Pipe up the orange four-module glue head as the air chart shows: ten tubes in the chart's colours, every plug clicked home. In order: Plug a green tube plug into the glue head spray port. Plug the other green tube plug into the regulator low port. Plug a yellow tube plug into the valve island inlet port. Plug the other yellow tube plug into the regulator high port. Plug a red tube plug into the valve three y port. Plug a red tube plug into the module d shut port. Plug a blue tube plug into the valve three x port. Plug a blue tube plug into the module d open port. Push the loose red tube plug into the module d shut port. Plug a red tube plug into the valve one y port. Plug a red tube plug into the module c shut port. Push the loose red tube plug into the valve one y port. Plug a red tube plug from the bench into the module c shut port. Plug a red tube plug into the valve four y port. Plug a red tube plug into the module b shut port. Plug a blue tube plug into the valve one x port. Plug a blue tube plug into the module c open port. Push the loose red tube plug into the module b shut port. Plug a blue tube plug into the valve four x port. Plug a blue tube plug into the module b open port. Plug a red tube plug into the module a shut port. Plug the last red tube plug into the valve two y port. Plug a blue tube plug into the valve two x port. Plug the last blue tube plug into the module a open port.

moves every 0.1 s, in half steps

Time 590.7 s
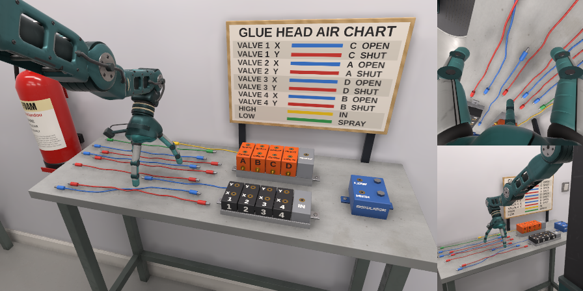C528 R441612434500600500526500596148t500416653i573542653m427542653e434529391

hold
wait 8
R501498504502500499500
R503488522507496496500t500506500i495497500m505497500
R504478545516492491500t500512500i490494500m510494500
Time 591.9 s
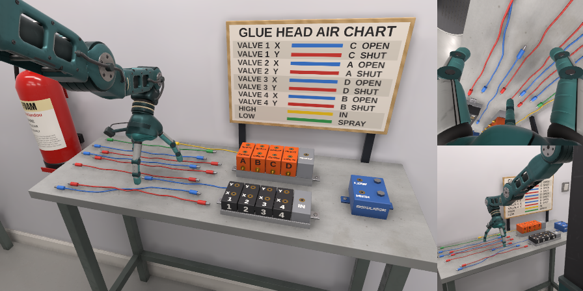C528 R442611435501600502525498597148t500417653i572541653m428541653e433529391

R502466573526484483500i490494500m510494500
R496462589533478477500t500509500i491495500m509495500
R487460598539470471500t500506500i491495500m509495500
R477464595544464465500t500505500i491495500m509495500
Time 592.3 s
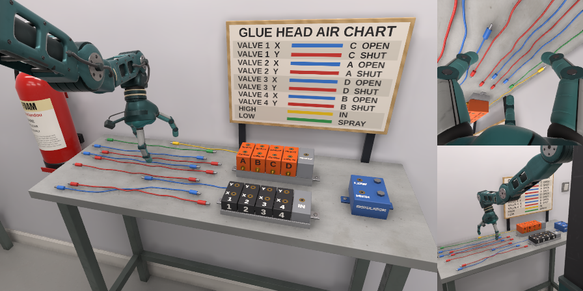C528 R441603456516594529504470595118t500431653i558533653m442533653e428529392

R464472580544460461500t500505500i491495500m509495500
R454476562544458459500t500507500i491495500m509495500
R444482536541456458500t500508500i491495500m510495500
R438484517539454458500t500508500i490494500m510494500
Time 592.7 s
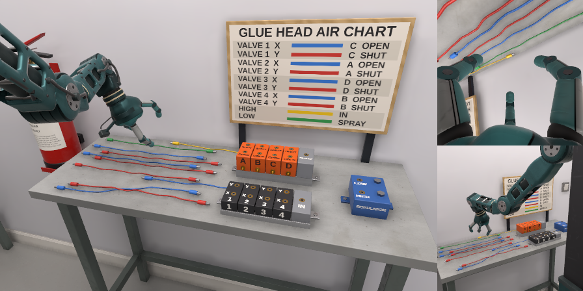C528 R431597468526574562465448578097t500439653i547527653m453527653e416541382

R435484493535452458500t500508500i490494500m510494500
R433482475534452456500t500508500i490494496m510494496
R433480452533452456500t500508500i490494491m510494491
R434476435530452455500t500508500i490494487m510494487
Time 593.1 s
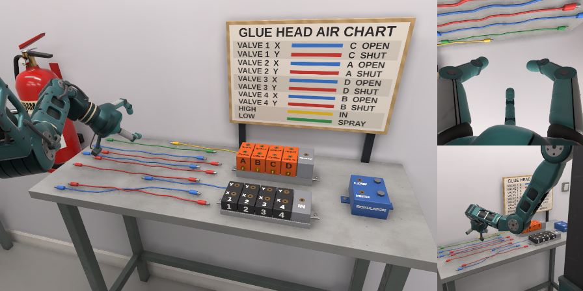C528 R417592463519550584427450546070t500449653i534520647m466520647e410556361

R441472418528454454500t500511495i490494487m510494487
R449470411524456457500t500512491i490495491m509495491
R464474423519466467500t500512488i491495496m509495496
R476482444514476477500t500512488m506497499
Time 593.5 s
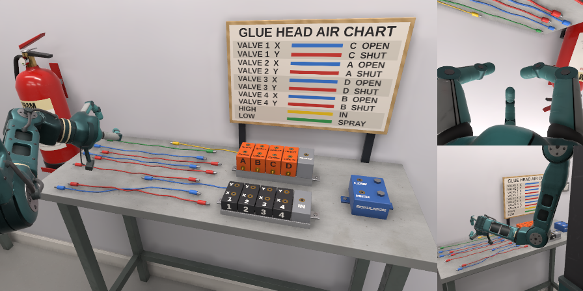C528 R407585447506533594406469517043t500464643i523513637m477513637e413565336

R489492472507488487500t500511492i495497500m504497500
Rt500508496i496497500m504497500
Rt500506499m504498500
Rt500505500
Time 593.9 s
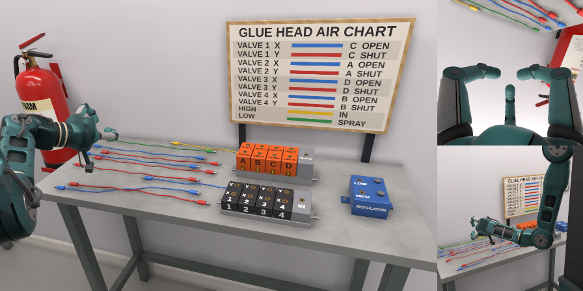C528 R406585445504531595405472513029t500474637i518511637m481511637e415566332

Rt500505500
Rt500503499i499499499m501499499
Rt500505497i493496496m506496496 B501500494
Rt500500499i499499499m501499499 B502500483
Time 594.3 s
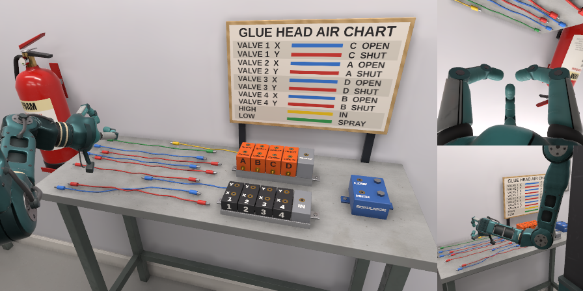C528 R408585445505531595405472514020t500479635i515509635m485509635e415566332

Rt500504498i495497497m505497497 B504500470
R503500501t500500501i503502502m497502502 B506500458
B508500447
R504500500t500499502 B509500438
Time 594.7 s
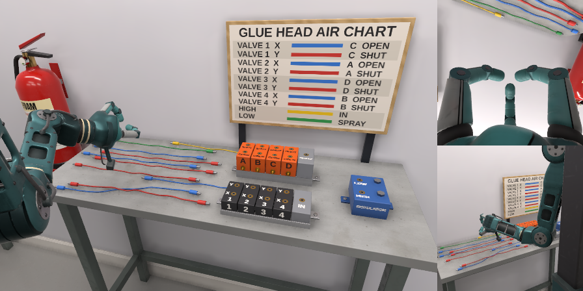C528 R427585447517531594408472526022t500480636i516509636m484509636e419566334

B510499430
B511499425
B512499421
B512499419
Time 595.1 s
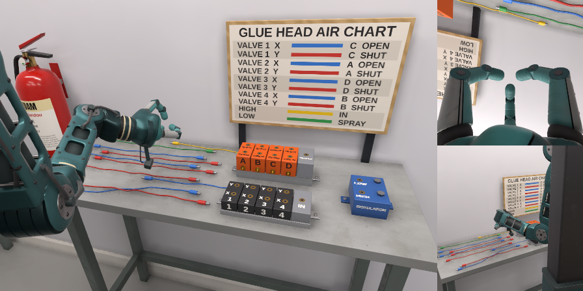C528 R460585445537531588415472545023t500480637i517510636m483510636e427566336

B512499419
R502500499 B512499421
B511499426
R500500500 B510499431
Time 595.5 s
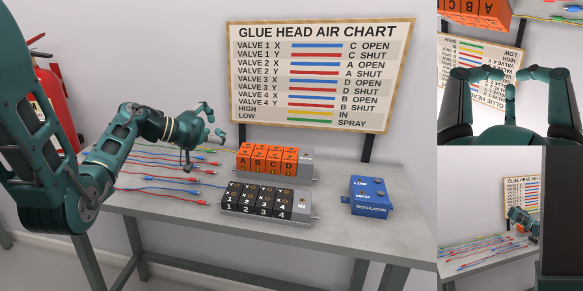C528 R493585435555531577428472563023t500480637i517510636m483510636e436566337

B509499439
B508500449
B506500460
R497500501 B504500471
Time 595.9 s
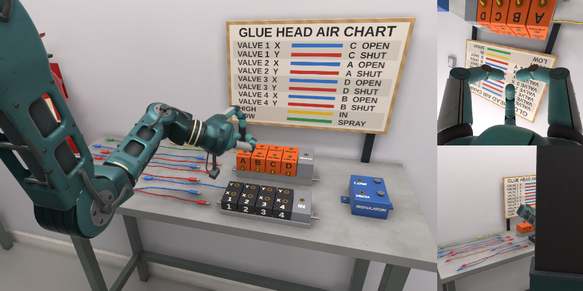C528 R512585426566531569437472572023t500480637i517510636m483510636e443566336

B502500483
R495498501 B502500498
B508500513
B517500530
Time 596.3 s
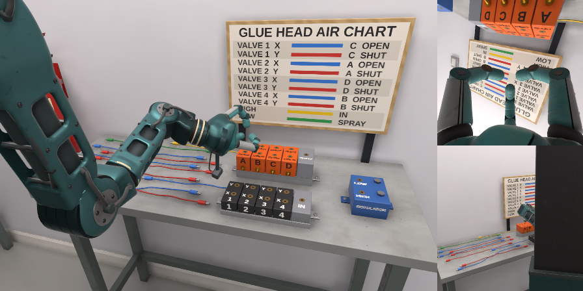C528 R512584427565531569437472572023t500480637i517510636m483510636e444566337

R504502505500500500500 B526501546
R507506507 B533502560
B538502569
R499502504 B542503572
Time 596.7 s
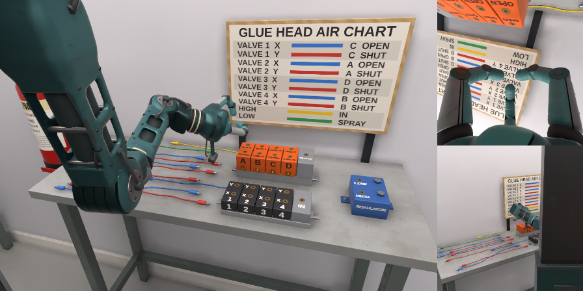C528 R503585450552531579425472560023t500480637i517510636m483510636e451566348

B542503573
B540503570
B536502562
B530502552
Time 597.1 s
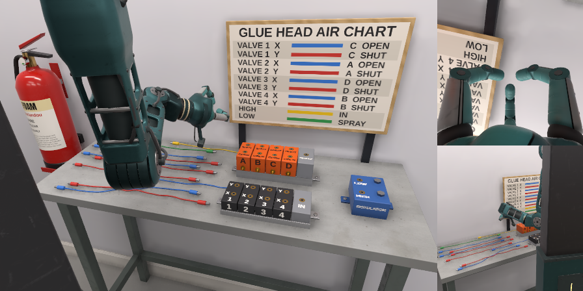C528 R487585473536531588415472545023t500480637i517510636m483510636e457566363

R500500497 B522501538
B513501521
R500496493
R500496493
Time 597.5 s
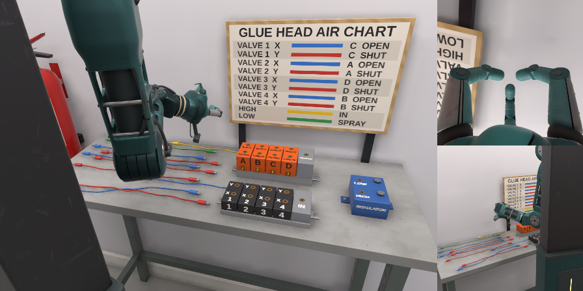C528 R482585479531531590413472540023t500480637i517510636m483510636e458566369

hold
hold
hold
R502502503
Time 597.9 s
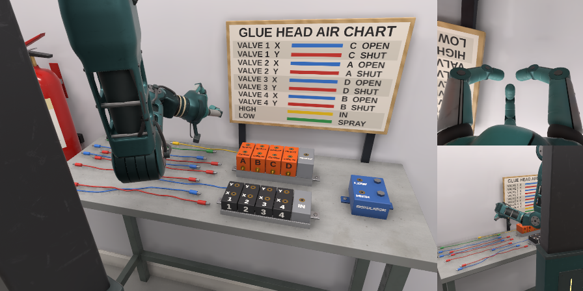C528 R483585479531531590413472540023t500480637i517510636m483510636e458566368

hold
hold
hold
R498488494493494497500
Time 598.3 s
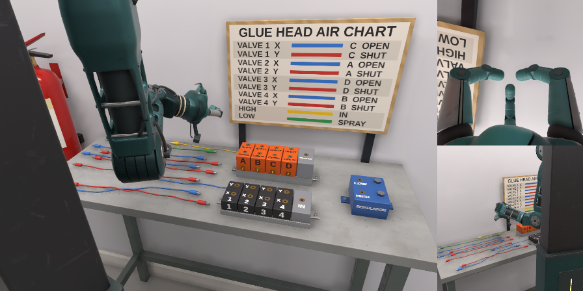C528 R483585479531531590412472540023t500480637i517510636m483510636e458566368

R495478489484486494500
R490480482469474490500
R487492477457466486500t500498499i502501500m498501500
R484514477446460481500t500494499i506503500m495503500
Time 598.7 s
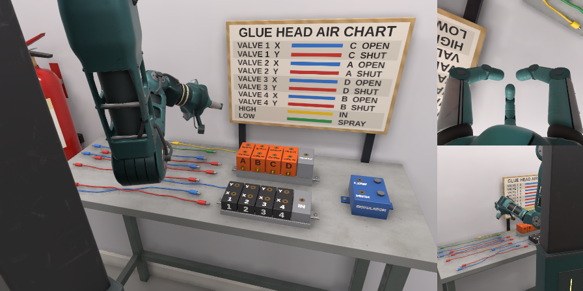C528 R480583475517551585404488526025t500479636i518510636m482510636e459566366

R482540476441458480500t500494500
R483564482436458480500
R484584487434460484500
R489596491433464487500
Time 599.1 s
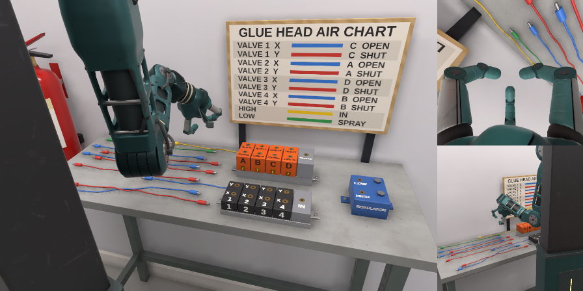C528 R476598470504583556400506498036t500473637i523513636m478513636e459566371

R494602494434470489500
R496600501435474493500
R497594502437478497500
R499572503451488499500
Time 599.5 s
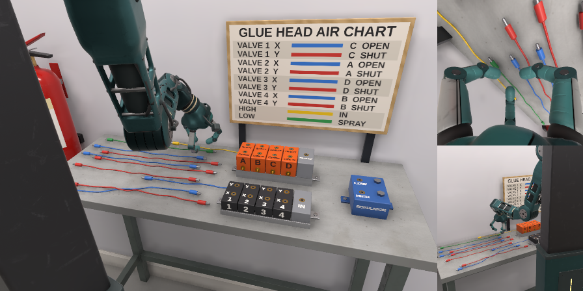C528 R475619469501599515403505477036t500473637i523513636m478513636e459561388

R500548500468496500500
R500522500486500500500
hold
R501498497500500500500
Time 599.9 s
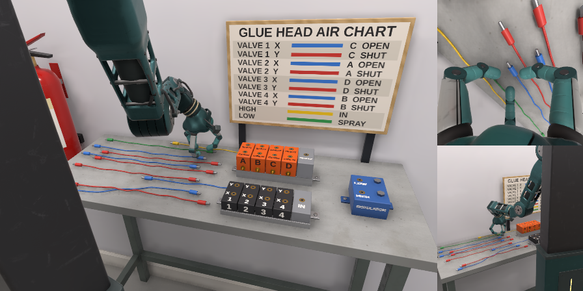C528 R475623469501600505403502477036t500473637i523513636m478513636e459557396

hold
hold
R492480503
R483454507499502498500
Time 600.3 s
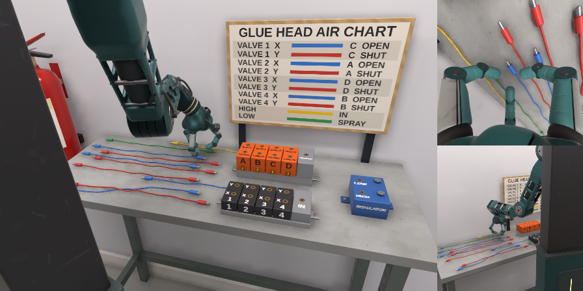C528 R474620469501600505403502477036t500473637i523513636m478513636e459558396

R475426510498506494500
R475410512496510491500t500504500i498499500m502499500
R480398513493514490500t500506500i496498500m504498500
R488398515491518487500
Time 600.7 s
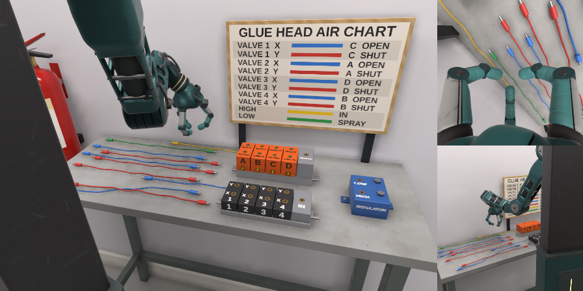C528 R470601471508600502402508485030t500478637i521512636m480512636e455555401

R502398521492524481500i496498500m503498500
R517404522492528477500t500503498i495497497m505497497
R531418525494536470500t500500499i499499500m501499500
R540438526494542463500t500503498i494497497m506497497
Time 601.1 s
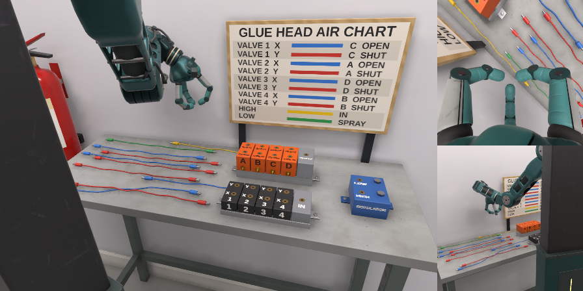C528 R475583476526596494404526506022t500480635i517510635m483510635e452545414

R534468525498540461500t500508495i489494493m511494493
R523492523501532466500t500501500i499499500m501499500
R513508515503522476500t500497502i504502503m495503503
R507508507503512486500
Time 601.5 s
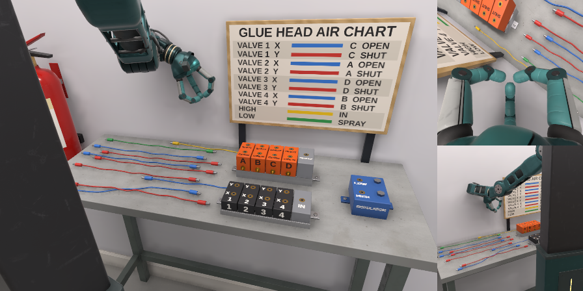C528 R479581479544589486415546526017t500481635i515508635m487507634e449530426

R504508502501504494500t500497502
Rm495503503
Rm495503502
Rm495503502
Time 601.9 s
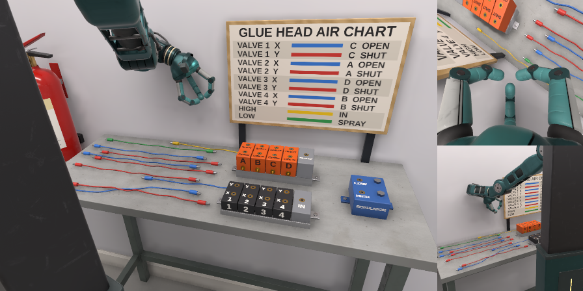C528 R480581479545588487416547527022t500480636i517510636m484509636e449529427

hold
R503510505e502496506
R503520505m494503501e501506509
R503536505e501520509
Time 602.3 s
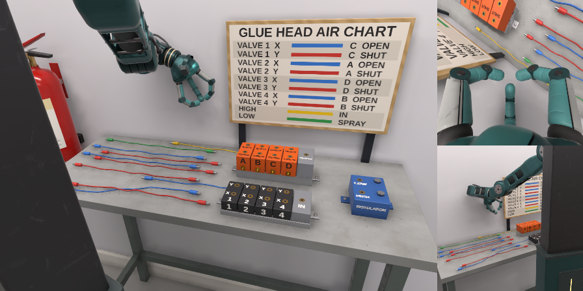C528 R480583479545588488416547527023t500480636i517510636m483510636e449531427

R503546508e500526510
R503556508m495503501e501526512
R504556507e501524512
R504550507e501522512
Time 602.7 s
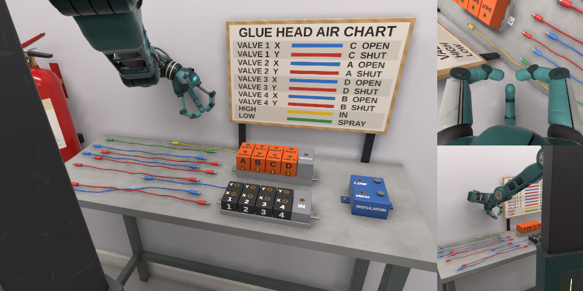C528 R479593479545588488416547527023t500480636i517510636m483510636e449539427

R504542507e502524511
R504542507m494503501e501524512
R504544507e502522513
R504546507e502522513
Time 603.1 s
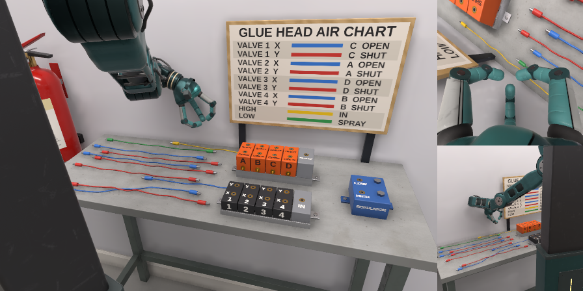C528 R479601479545588488416547526023t500480636i517510636m483510636e449547427

R504544507m494503502e502524513
R504544507e502522513
R504546507e502520513
R504544507e502520513
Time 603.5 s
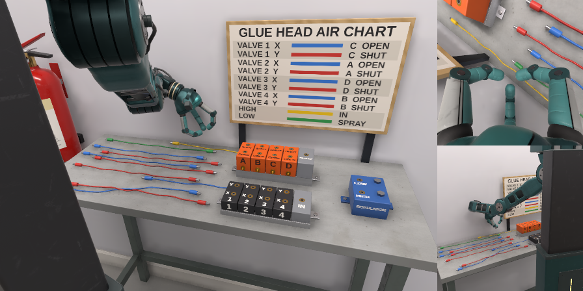C528 R479610479545588489416547526024t500480636i517510636m482510637e449556427

R504544507e503520515
R504542507e503520515
R506544506e503520515
R506542506e503518515
